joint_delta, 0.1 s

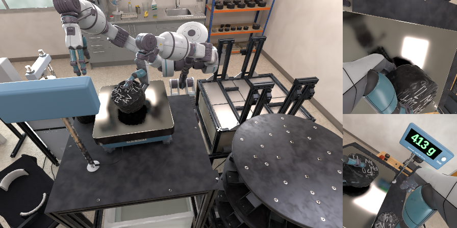R joints 6 137 43 37 123 -92 -14, 686 -635 987, 0 0 -100, 100 0 0, 119, tips 21 -14 152, 30 130 154, 6 130 155. L joints 155 -20 -82 38 100 -79 -165, 785 -439 873, 69 -67 -29, 13 -28 95, 64, tips 27 -14 154, 33 -100 156, 9 -96 156. Torso joints 406. Camera 1520 -328 1430, -70 8 -71, 13 99 -1

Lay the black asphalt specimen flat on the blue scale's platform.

R504498499506499501503500t500500500 L502500503499498503501488t500501500i500499500m500499500
